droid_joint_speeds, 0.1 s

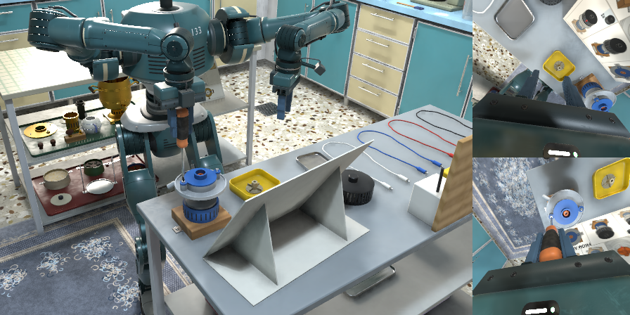R joints 120 26 -108 90 -64 87 51, 472 -103 294, 1 -1 -100, -14 99 -1, 29. L joints 116 56 -104 117 -73 90 -76, 390 224 252, 0 -1 -100, 70 -72 1, 47. Torso joints 397. Base. Camera 1437 -393 822, -78 35 -51, 40 92 2

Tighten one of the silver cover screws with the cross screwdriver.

[0.07, -0.02, -0.07, -0.01, 0.07, -0.04, 0.78, 1.00, 0.00, 0.00, 0.00, 0.01, 0.00, 0.00, 0.00, 0.57, 0.000, 0.000, 0.000, 0.00]
